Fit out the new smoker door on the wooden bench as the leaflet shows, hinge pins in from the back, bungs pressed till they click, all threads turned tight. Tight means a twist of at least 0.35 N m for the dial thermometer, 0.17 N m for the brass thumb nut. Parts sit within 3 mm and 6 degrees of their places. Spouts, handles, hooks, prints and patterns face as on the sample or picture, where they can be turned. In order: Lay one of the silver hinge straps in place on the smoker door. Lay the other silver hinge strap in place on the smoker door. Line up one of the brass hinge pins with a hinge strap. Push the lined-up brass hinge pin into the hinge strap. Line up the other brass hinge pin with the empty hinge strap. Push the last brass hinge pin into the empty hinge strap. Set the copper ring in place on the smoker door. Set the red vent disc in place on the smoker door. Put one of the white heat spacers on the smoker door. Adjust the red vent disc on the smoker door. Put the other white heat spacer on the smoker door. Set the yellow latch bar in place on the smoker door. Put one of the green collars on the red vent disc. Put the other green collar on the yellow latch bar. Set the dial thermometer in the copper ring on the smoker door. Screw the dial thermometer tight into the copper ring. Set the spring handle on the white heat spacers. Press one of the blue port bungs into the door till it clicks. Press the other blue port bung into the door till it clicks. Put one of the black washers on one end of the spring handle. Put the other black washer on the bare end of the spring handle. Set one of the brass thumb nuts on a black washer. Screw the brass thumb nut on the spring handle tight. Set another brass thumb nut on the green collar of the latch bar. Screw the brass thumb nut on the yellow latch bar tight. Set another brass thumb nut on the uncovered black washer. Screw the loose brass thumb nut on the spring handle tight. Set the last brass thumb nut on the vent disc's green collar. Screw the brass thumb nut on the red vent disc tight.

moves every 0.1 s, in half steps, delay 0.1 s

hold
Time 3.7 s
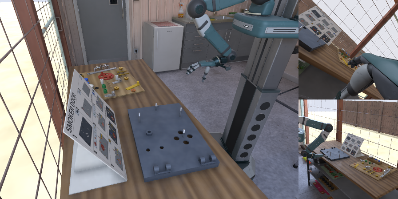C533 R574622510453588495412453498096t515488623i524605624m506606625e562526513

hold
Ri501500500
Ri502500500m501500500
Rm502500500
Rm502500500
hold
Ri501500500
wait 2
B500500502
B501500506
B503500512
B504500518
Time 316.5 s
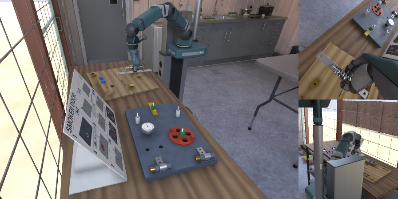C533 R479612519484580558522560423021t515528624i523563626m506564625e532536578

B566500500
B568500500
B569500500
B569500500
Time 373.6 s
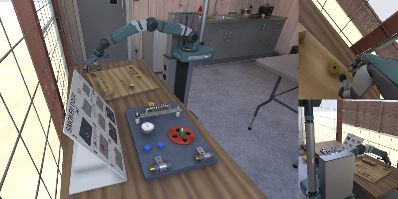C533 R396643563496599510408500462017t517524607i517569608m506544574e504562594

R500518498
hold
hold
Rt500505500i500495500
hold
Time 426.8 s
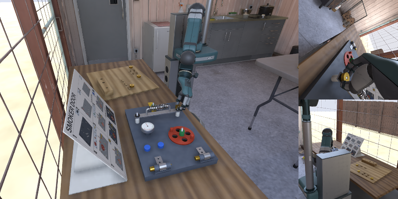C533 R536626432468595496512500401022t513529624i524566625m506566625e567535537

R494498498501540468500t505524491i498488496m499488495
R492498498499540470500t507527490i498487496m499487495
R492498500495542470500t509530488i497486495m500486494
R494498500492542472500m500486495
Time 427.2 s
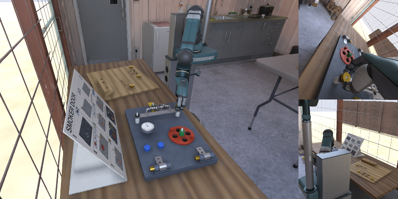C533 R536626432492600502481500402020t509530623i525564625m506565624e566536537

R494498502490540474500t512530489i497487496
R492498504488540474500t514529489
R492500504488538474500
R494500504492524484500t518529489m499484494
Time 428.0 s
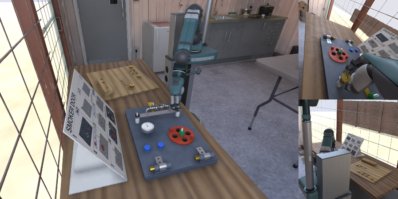C533 R536626432516598490446500416018t505531622i524563625m507566625e565535538

Rt505508499i499496499m499496499
Rt500499500i500501500m500501500
Rt500497500i500503500m500503500
Rt501495500i500505500m500504500
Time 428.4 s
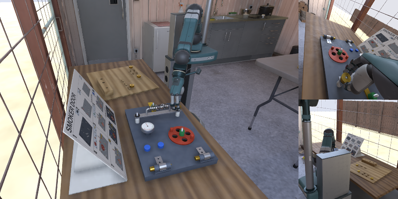C533 R536626432516598490446500416021t503530623i525565625m507567625e565535538

hold
R498500500m500501500
Rt504498501m500499500
Rt507498501
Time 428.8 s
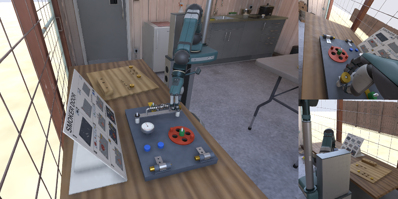C533 R535626432516598490446500416029t505525623i524569625m507570625e565535538

Rt508499501i499500500
Rt506499501m499500500
Rt504500501
hold
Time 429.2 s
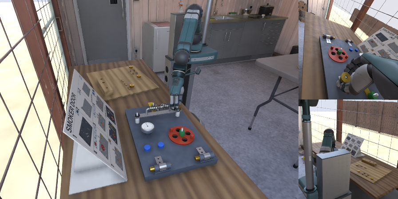C533 R535626432516598490446500416030t514524624i524569625m506569625e565535538

hold
hold
R500482500
R498462504t501497500i500503500m500503500
R494444518
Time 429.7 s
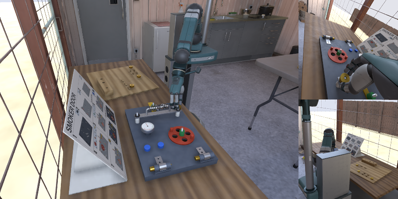C533 R535623432516598490446500416030t515524625i524569625m506570625e565534539

R485438536502502502500
R475454562502504502500t500499500
R465478585502506502500
R458492595502508504500
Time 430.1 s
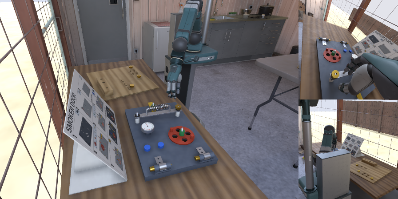C533 R531613443514598490444500417036t515521625i524572625m506572625e565525546

R458498597504508502500
R458500597504508502500
R458500599504510504500
R456500599504510502500
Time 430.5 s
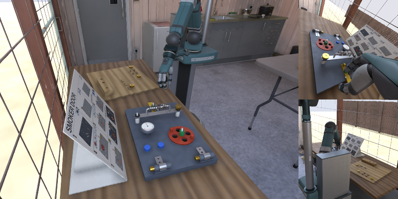C533 R521612467511599490438499422036t515521625i524572625m506572625e565513562

R456500599504512502500
R456500599504512502500
R456500599504512502500
R454500599504514502500
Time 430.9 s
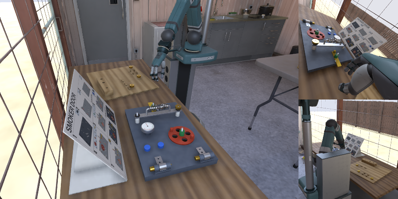C533 R513612486509599492431500427036t515521625i524572625m506572625e565508571

R454500599504514502500
R456500601504516502500
R456500601502516502500
R454500601504518504500
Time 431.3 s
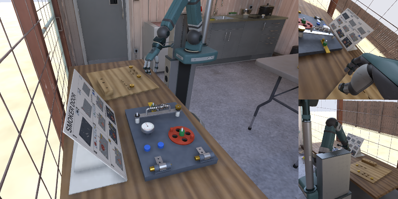C533 R504612507506600492423500436036t515521625i524572625m506572625e567504581

R452500601504518502500
R454500601504518502500
R454500601504520502500
R454500601504520502500
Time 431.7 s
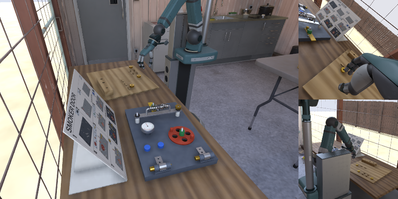C533 R494612532503600494414499449036t515521625i524572625m506572625e569501591

R454500603504520502500
R454498603504522502500
R454500603504522500500
R452502603506522500500
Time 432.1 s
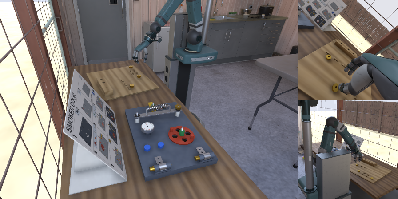C533 R486612550501600496408500462036t515521625i524572625m506572625e569501595

R452504603506522502500
R454510603504522502500
R456518603504522500500
R456528601504522500500
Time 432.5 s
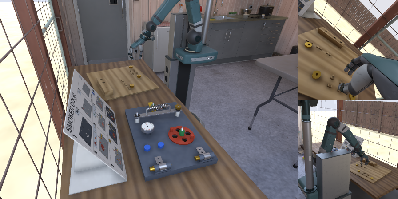C533 R477614572501600498403500478036t515521625i524572625m506572625e567501599

R456536597504520502500
R462544587502518502500
R469544575502516500500
R477534556502512500500
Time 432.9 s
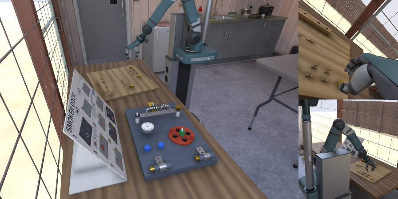C533 R468623592500600500400500494036t515521625i524572625m506572625e555505602

R485522536500508500500
R494512518
hold
hold
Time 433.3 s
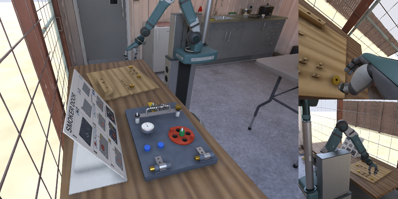C533 R466626597501600500400501497036t515521625i524572625m506572625e551506603

hold
R498518498
R496536494
R494552492500498500500
R496558494
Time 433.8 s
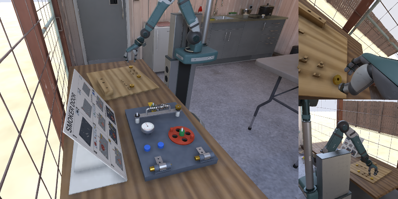C533 R466630597501600500400501497036t515521625i524572625m506572625e548508603

R498546496
R500526498
R502512500
hold
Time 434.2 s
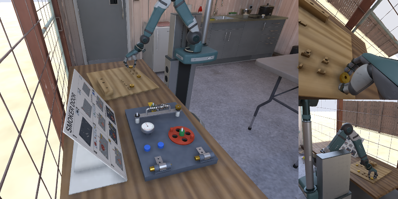C533 R465640596501600500400501496036t515521625i524572625m506572625e540513602

R500500500
Rt500506500i500496500m500495500
hold
Rt500506500i500496500m500495500
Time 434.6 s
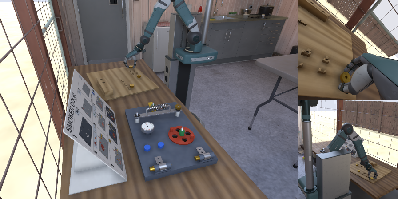C533 R465640596500600500400500496029t515525625i524569625m506569625e540513602

Rt500505500i500496500m500495500
Rt500500499i500495500m500495500
Rt500501500i500499500m501500500
Rt500506498i500499499m500499499
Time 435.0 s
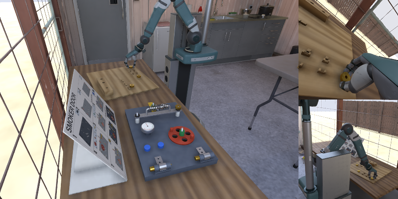C533 R465640596500600500400500496025t515526625i524566626m506565626e540513602

Rt501512497i500498499m500498498
Rt501514497i499495499m500495498
Rt501512497
Ri499494498
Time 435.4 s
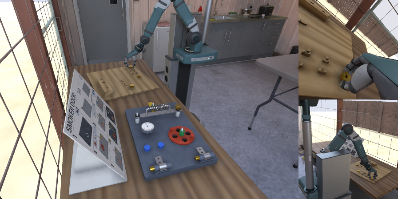C533 R465640596500600500400500496023t515529624i524568626m507566625e540513602

Rt501510497
hold
R500498500i499494499
R500490498
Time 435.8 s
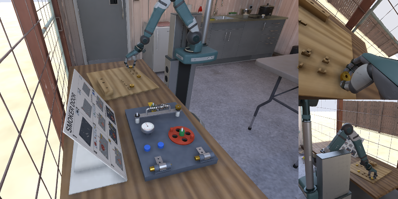C533 R465640596501600500400500496023t515529624i524568625m507566625e540513602

R500478498
R500458496500498500500
R502438492
R502418486500496500500
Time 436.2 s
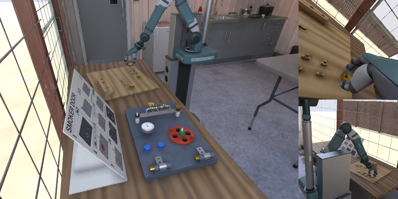C533 R465634595500600500400500496023t515529624i524567625m507566625e544510602

R504410476500494500500
R509418456500490500500
R511434436500486500500
R513458418500480500500
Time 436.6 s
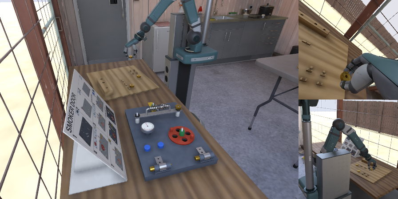C533 R467614586500600500401500488023t515529624i524567625m507566625e560503601

R516482404500478500500
R518496398500478500500t502510497m499495498
R518500396500478500500
R520502396500478500500
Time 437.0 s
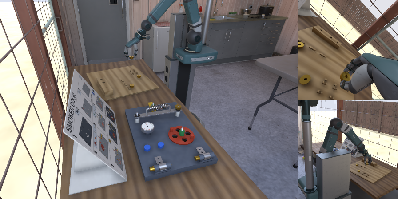C533 R470612568500600500404500473023t515529624i524568625m506566625e562502598

R520504394500478500500
R520504394498478500500
R520506396498478500500
R518506406500480500500
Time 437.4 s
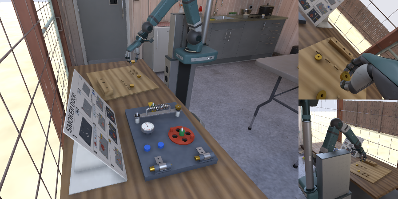C533 R474612546500600500410500457022t516529624i524568625m506565625e560504592

R515508418500484500500
R513506440498490500500
R509504462498494500500
R506502480
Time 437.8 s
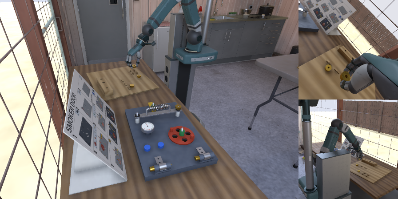C533 R476614531500600500415500447022t516529624i524568625m506565625e557506586

hold
hold
R500498500
hold
B506500500
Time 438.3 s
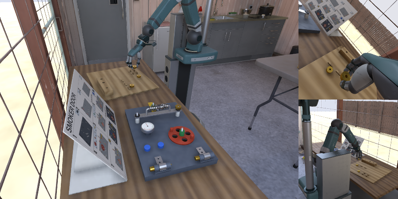C533 R477614530500600500415500447022t516529624i524568625m506565625e557506585

R500500500 B515500500
B526500499
B536500499
B544500499
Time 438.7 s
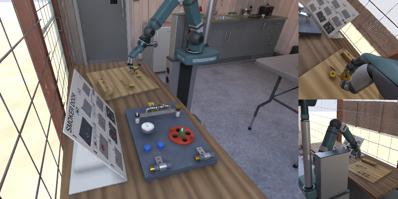C533 R479614522500600500415500447022t516529624i524568625m506565625e559506579

B552500499
B558500499
B562500498
B565500498
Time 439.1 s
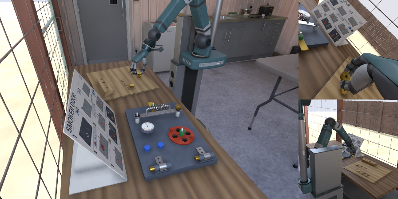C533 R486614500500600500415500447022t516529624i524568625m506565625e566506558

B566500498
B565500498
Rt501510498i499493498m500496499 B563500498
B559500498
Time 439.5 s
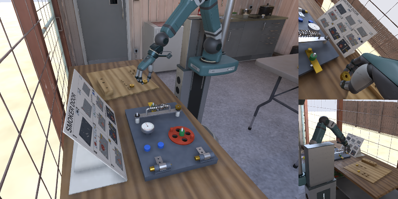C533 R496614470500600500415500448022t516529624i524568625m506565625e577506525

B553500499
B545500499
B537500499
B527500499
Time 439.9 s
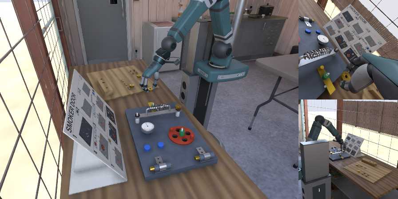C533 R502614452500600500415500448022t516529624i524567625m506565625e582506509

B517500500
hold
hold
hold
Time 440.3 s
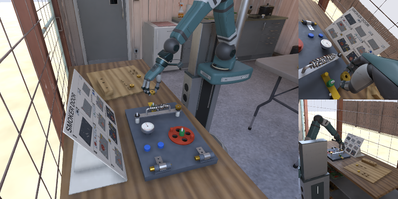C533 R503614446500600500415500448022t515529624i524567625m506565625e585506501

hold
hold
R504508496500498500500
R508516494
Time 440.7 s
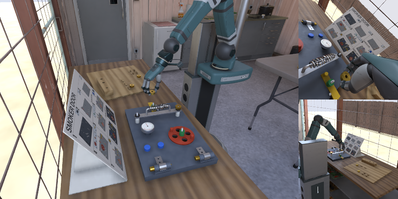C533 R504614446500600500415500448022t515529624i524567625m506565625e584506501

R510528490500496500500
R510536490
R506530494500498500500
R504520498
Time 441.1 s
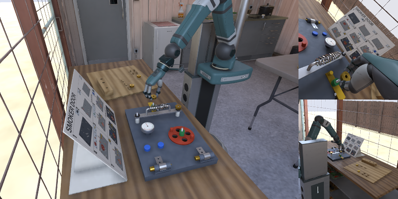C533 R506621445500600500416500446022t515529624i524567625m506565625e582508498

R502508500
hold
hold
R500510502
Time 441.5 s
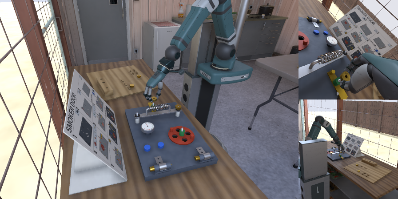C533 R506622444500600500416500446022t515529624i524567625m506565625e581508498

R500518502
R500520502
R500516502
hold
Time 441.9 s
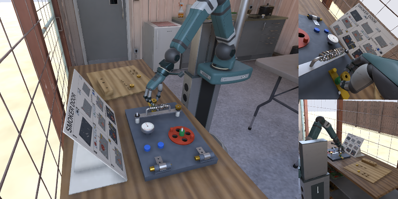C533 R506626445500600500416500446022t515529624i524567625m506565625e579510497

hold
hold
R502500500
R502498500
R502498498
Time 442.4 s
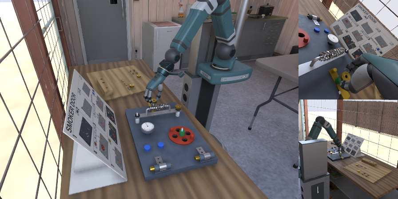C533 R506626445500600500416500446022t515529624i524567625m506565625e580510497

hold
R502502500
R500506500
R500506500
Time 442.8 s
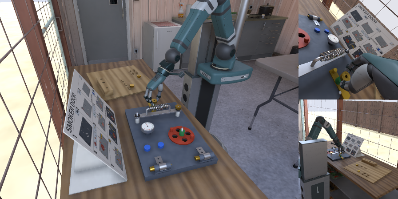C533 R506626445500600500416500446022t515529624i524567625m506565625e579510497

hold
hold
R500502500
R498498500
hold
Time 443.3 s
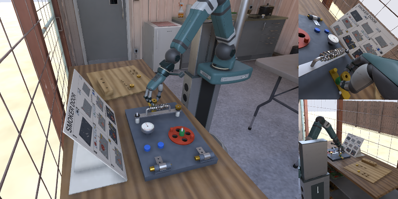C533 R506626445500600500416500446022t515529624i524567625m506564624e579510497

hold
R498502500
R498506500
R500506500
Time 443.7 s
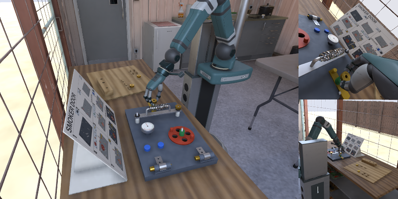C533 R506626445500600500416500446022t515529624i524567625m506564625e579510496

hold
hold
hold
R502508500
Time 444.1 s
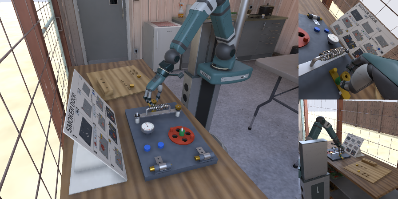C533 R506627445500600500416500446022t515529624i524567625m506565625e579510496

R502514500
R502510500
hold
R504500498
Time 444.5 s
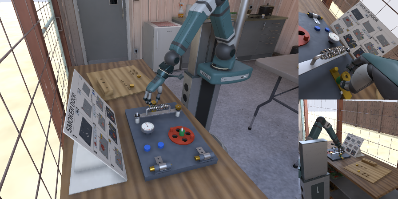C533 R506629445500600500416500446022t515529624i524567625m506565625e578511496

hold
R500498500
hold
hold
hold
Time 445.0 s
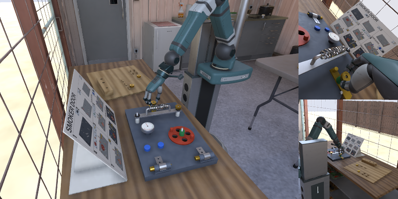C533 R505629445500600500416500446022t514529624i524567625m506565625e578511496

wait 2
R500500500
hold
Rt502509498i499493498
R502500500t501504499i499497499m500498499
Rt500499500i500501500m500501500
R504500498t500498500i500502500m500503500
Rt500496500i500504500m500504500
hold
Ri500502500
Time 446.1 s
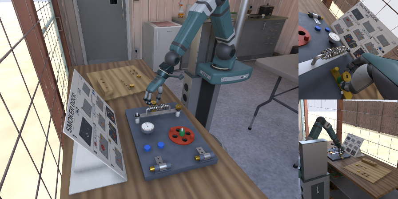C533 R506629444500600500416500446029t514526624i524571625m506569625e578511495

Ri500498500
hold
hold
hold
R498494500
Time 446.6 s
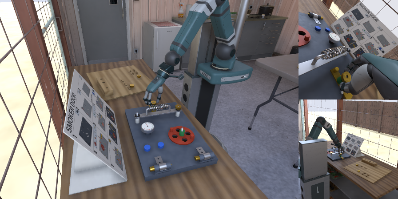C533 R506629444500600500416500446030t514525624i524570625m506570625e578511495

R496486498
R496482496t500499500
R498484496t501498500i500501500
R498490498
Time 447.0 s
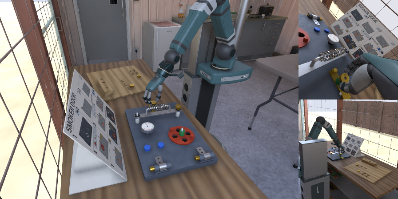C533 R505626444500600500416500446030t514525624i524569625m506570625e579510496

Rm501501500
R500498500
hold
hold
